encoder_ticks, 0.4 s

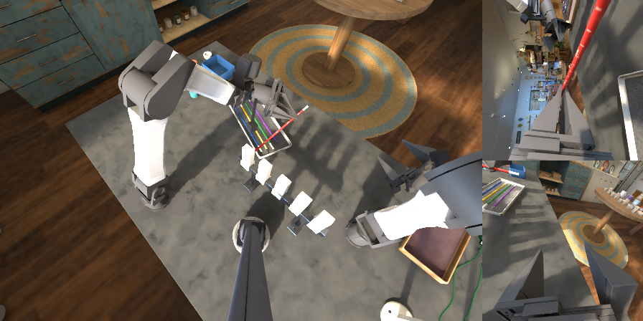R joints -64 -10 149 44 21 56, 280 -360 122, 84 42 -35, 55 -69 48, 75. L joints 32 24 115 -27 29 64, 344 -75 135, -8 -98 -19, 13 17 -98, 5. Camera -96 11 627, 47 8 -88, 17 -99 0
1314,1929,3744,2554,2281,2687,75,2411,2321,3359,1741,2382,2772,5

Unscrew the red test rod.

1314,1929,3744,2554,2281,2687,75,2507,2259,3096,2386,2731,2348,0
